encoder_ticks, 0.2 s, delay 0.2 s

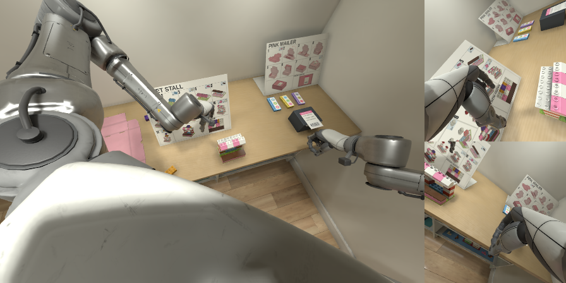R joints 72 77 -114 123 13 -23 75, 532 -252 163, 0 0 -100, 78 63 0, 0, tips 19 46 122, 19 59 123, 7 47 73, -11 45 66. L joints 77 66 -123 138 7 -68 122, 482 214 160, -1 0 -100, -100 -1 1, 51, tips 11 -5 134, 16 -98 136, 7 -47 80, -11 -43 72. Torso joints 822. Base. Head 24 61. Camera 115 26 722, 44 20 -88, 41 -91 0
2871,2925,752,3452,2200,1789,2897,0,19,46,122,19,59,123,7,47,73,-11,45,66,2920,2793,644,3617,2125,1279,3435,51,11,-5,134,16,-98,136,7,-47,80,-11,-43,72,822,0,0,2048,2320,2743

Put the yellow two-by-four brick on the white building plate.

2871,2924,752,3451,2200,1790,2897,0,19,48,121,20,58,123,7,47,73,-11,45,66,2780,2954,631,3559,1880,1504,3342,51,11,-5,134,16,-98,136,6,-47,80,-11,-43,72,822,0,0,2048,2320,2743
